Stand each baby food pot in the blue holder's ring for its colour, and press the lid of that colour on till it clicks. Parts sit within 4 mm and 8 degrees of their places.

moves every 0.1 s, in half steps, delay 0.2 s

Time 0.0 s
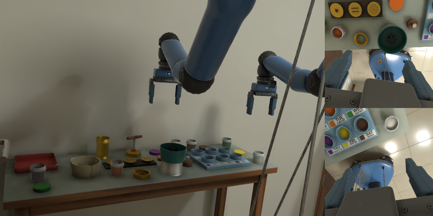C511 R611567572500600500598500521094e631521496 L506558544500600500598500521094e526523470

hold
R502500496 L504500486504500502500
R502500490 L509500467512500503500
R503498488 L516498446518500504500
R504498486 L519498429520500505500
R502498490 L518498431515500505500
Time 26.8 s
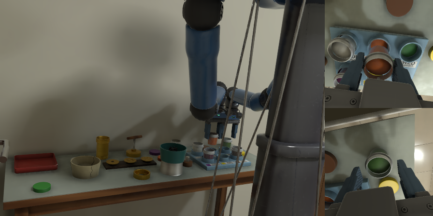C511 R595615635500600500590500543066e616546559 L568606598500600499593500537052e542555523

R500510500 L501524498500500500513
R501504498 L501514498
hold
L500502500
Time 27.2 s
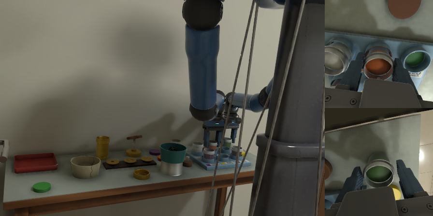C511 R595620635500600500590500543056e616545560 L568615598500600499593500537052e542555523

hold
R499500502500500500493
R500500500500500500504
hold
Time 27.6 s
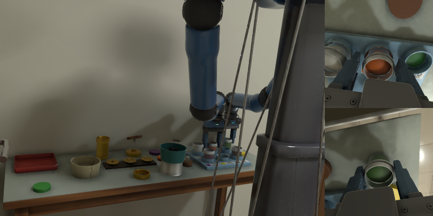C511 R595620635500600500590500543053e616545560 L568616598500600499593500537065e542555523

hold
R498500499
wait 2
R501480498 L500476500
R499458497 L495452502
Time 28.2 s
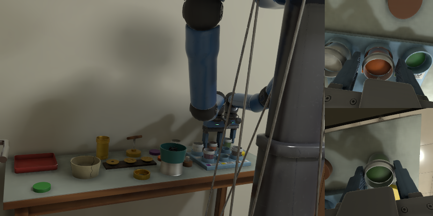C511 R594620635500600500590500543053e616545560 L568616598500600500593500537065e542555523

R498436490 L469450506500498500500
R495424478 L441462513
R489428462 L419480518500496500500
R483440446 L404494523500496500500
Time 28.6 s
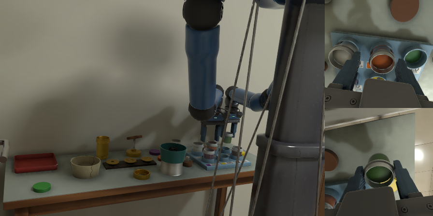C511 R594610633500600500590500543053e616547557 L563608599500600500593500537065e541555523

R477462430500498500500 L400500523500496500500
R476482421 L402500524500494500500
R478496422 L409502522
R479500429 L418506520501496503500
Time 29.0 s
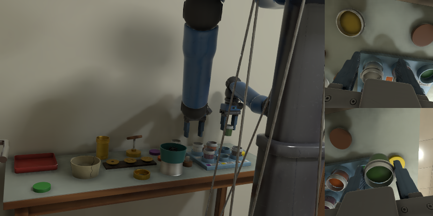C511 R590599621500600501590500544053e617553548 L543606604501600500591500540065e534555525

R483506446 L441516515
R488510464 L465522510500498500500
R495508482 L485516504
L497504501
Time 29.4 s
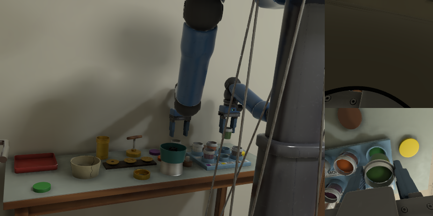C511 R586600607500600500590500544053e617559537 L527609608500600500590500543065e527553528

hold
hold
R500528500 L500522500
R500556500 L498544499
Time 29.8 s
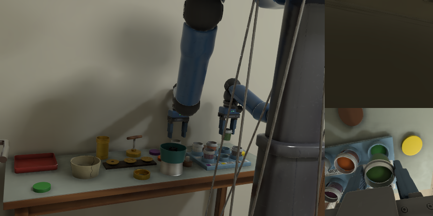C511 R586600606500600500590500544053e618560535 L526610608500600500590500543065e526553529

R500560500 L498546499
R500548500 L500534500502500501482
R501536498 L500520500
R501526498500500500513 L501510498
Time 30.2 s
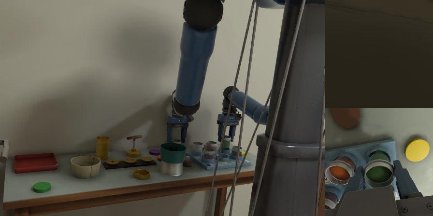C511 R586611606500600500590500544053e618560534 L526618608500600500590500543065e526553529

R498514499 L501504498
R498506499 L500502500
hold
hold
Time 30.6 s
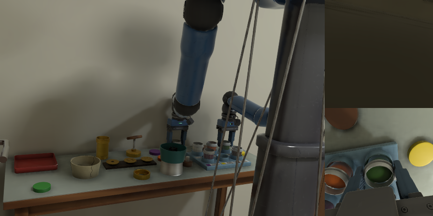C511 R586616606500600500590500544058e618561533 L526620608500600500590500543065e527553529

hold
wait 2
L500498500500500500493
L500498500500500500504
hold
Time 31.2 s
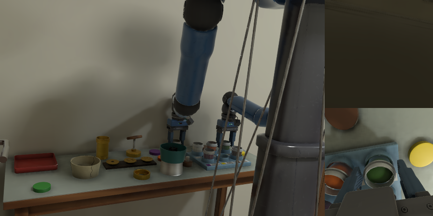C511 R585616606500600500590500544066e618561533 L526621608500600500590500543053e527553529

hold
R501488498 L503476497
R501474498 L507452494
R500462500 L521434488
R502458501 L539426478
R514464508 L555434466
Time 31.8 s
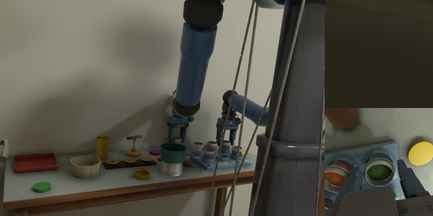C511 R586614606500600500590500544066e618561533 L526615608500600500590500543053e527554528

R525476518 L567450458
R533488524 L578468454
R538496528 L581482451
R540498529 L582492449
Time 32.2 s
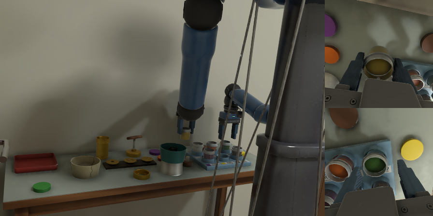C511 R588606608500600500590500544066e619560535 L538602601500600501590500543053e531557522

R539498526 L584496450
R538498528 L584498450
R538498528 L582500449
R537500525 L578500454
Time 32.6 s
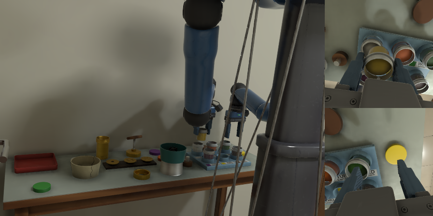C511 R597606614500600500590500544066e621559539 L556599590500600500590500543053e536560515

R533498524 L569500459
R526498520 L552504467
R517498512 L536510479
R508500506 L518508490
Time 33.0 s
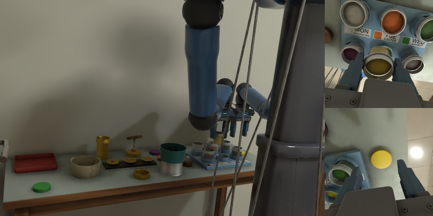C511 R605606620500600500590500544066e623557543 L573599580499600500590500543053e541561510

hold
hold
hold
hold
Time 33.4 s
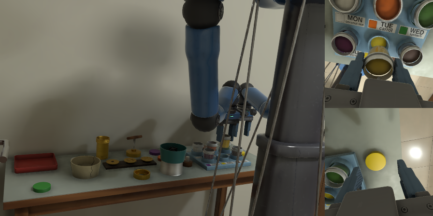C511 R607606622500600500590500544066e623556544 L578601577500600500590500543053e542561508

L500528500
L498556499
L499560497
L499548497
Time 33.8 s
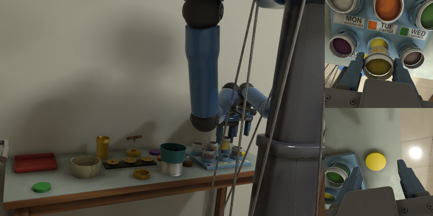C511 R607605622500600500590500544066e623557544 L577605577500600500590500543053e542561508

L500534500
L500524500500500500513
L500514500
L500506500
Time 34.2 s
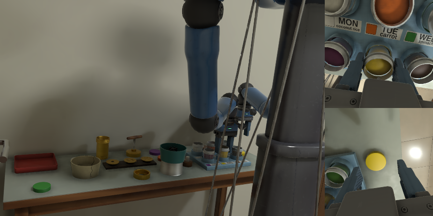C511 R607605622500600500590500544066e623557544 L577615577500600500590500543053e541562506

hold
hold
hold
hold
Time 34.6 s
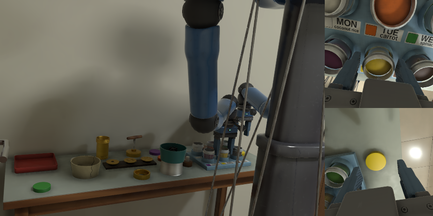C511 R607605622500600500590500544066e623557544 L577616577500600500590500543066e541562506

hold
R483500499 L500474500
R462500501 L496446498
R444498503 L476428496
R430498504 L449428490
